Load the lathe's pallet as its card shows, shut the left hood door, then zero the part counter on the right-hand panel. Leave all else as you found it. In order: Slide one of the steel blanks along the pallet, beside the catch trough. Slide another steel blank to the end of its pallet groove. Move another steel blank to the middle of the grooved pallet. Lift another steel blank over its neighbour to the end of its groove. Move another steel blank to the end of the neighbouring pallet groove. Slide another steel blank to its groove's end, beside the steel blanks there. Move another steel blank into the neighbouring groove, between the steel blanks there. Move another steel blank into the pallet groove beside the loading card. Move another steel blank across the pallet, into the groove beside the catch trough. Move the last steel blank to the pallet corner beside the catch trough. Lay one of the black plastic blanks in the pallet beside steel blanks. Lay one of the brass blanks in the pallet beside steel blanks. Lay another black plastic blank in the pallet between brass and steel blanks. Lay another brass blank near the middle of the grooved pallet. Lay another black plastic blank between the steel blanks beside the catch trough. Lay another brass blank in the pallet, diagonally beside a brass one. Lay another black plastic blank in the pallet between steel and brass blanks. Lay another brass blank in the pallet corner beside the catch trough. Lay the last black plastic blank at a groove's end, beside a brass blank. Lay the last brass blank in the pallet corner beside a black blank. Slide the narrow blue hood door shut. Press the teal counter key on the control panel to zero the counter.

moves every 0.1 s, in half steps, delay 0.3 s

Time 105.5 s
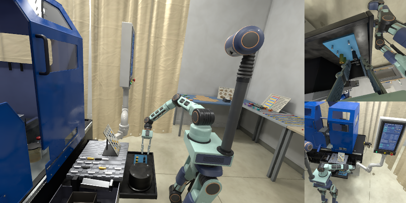C515 R502691530498571429600501498036e561579557

R499518491
R497536485502500499500e496526498
R498540482
R499536484501500502491
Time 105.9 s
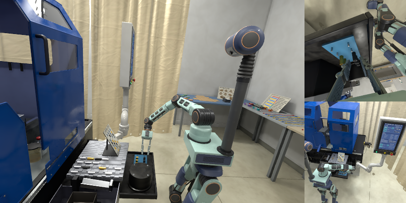C515 R502692530498571429600500498036e561580557

R499524491
R501512497
R498502501502502499500
hold
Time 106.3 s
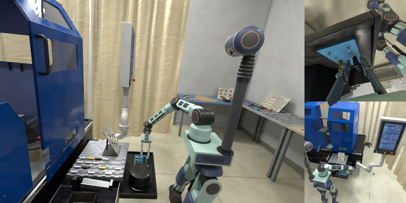C515 R502700526498571430600500498031e560586556

R500500500500500500500
R500500500500500500473
R500500500500500500500
hold
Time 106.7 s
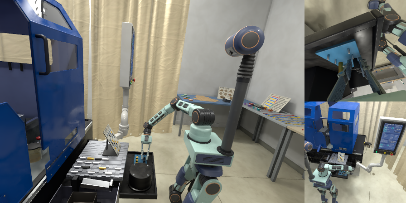C515 R502700526498571430600500497027e560586556

hold
hold
hold
R500498500
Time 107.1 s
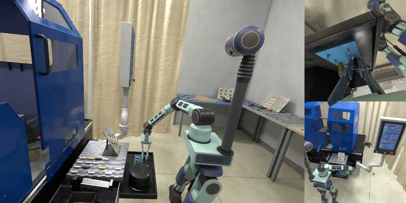C515 R502701526498571430600500497017e560586556

R500492500
R500482500
R500470500
R499464498
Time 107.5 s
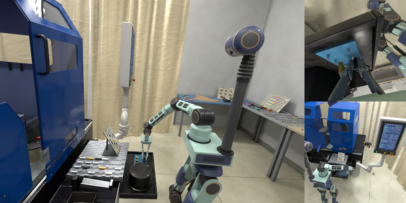C515 R502700526498571430600500497016e560586556

R500474500
hold
hold
hold
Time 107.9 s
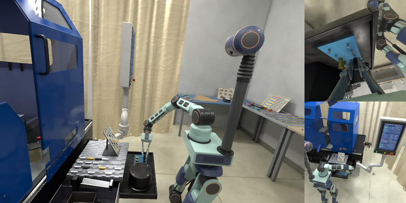C515 R502694526498572430600500497016e561579557

R499488498502496503500
R499474498507492507500
R498454494513486513500e516442502
R497438485517482518500e521422498
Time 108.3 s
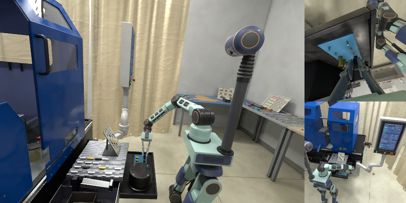C515 R502693526498571430600500498016e561578557

R492434474519480521500e516412492
R487436463519478521500e507416486
R479446444521476520500e495422479
R473454429521476520500
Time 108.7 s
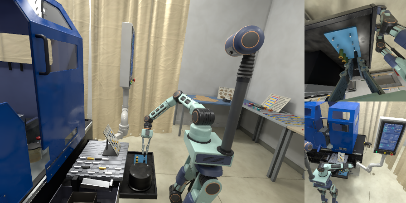C515 R501682524497579438599511509016e564562556

R470460416519478521500
R468462413519478521500
R468464410519478521500
R469464412519478521500
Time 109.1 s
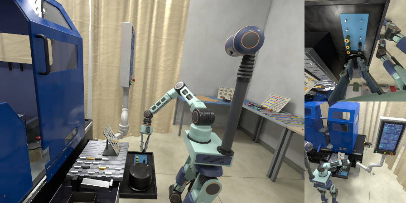C515 R496671511494587451593523529016e561545550

R471464411520478523500e447426425
R471464411520478523500e442424407
R470464409519478521500e440422386
R471468414521480520500e446428370
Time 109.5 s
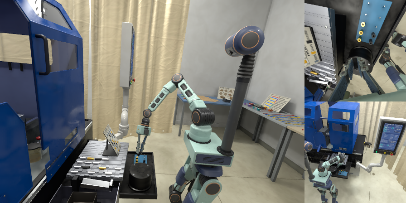C515 R488663491486592463581532549016e549528535

R470472424520480518500
R470476431517480518500
R470482441517482518500
R469486446517484518500
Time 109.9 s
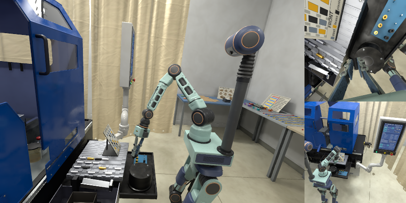C515 R482655471476594475566535567016e537513508

R465486451517484518500
R458490456518482519500
R454494456521480520500e494502374
R449498460522480521500e494512381
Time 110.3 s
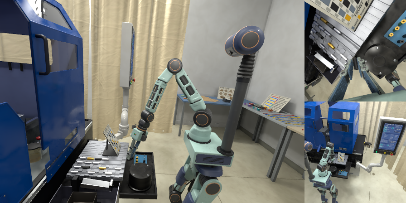C515 R474651458467593483551533579016e532506480

R448504465523478523500
R445506469523478523500
R444508470522478521500
R443510469522478521500
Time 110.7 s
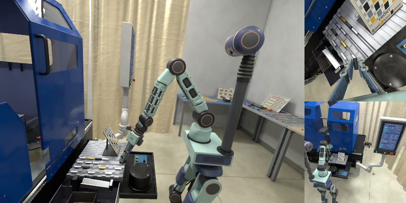C515 R464650449455589490533528590016e531508454

R444510470523478523500
R443510469523478523500
R447512471520480523500
R455524477518482519500
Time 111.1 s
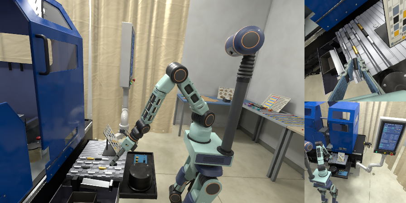C515 R451652442442581494513516598016e530517434

R467534484515488514500
R483536492508494509500
R497530499
R501518502
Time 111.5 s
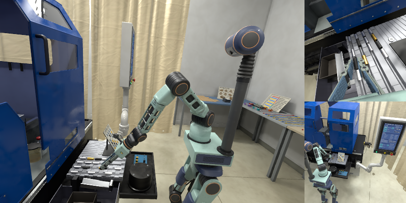C515 R440655436431572496497502600016e528530419

hold
hold
hold
R502508499
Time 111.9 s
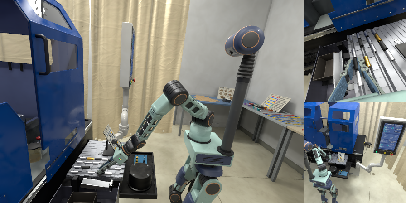C515 R438660435429570497495500600016e527534416

R502512499
R500510500
R500506500502498499513
hold
R501500502500500500500
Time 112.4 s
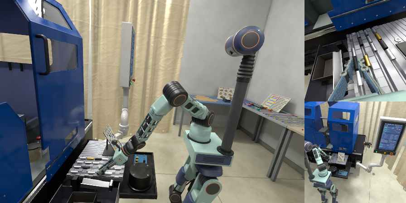C515 R439661435429571497495500600016e526536416

hold
R500498500
R500490500
R503478501499502498500
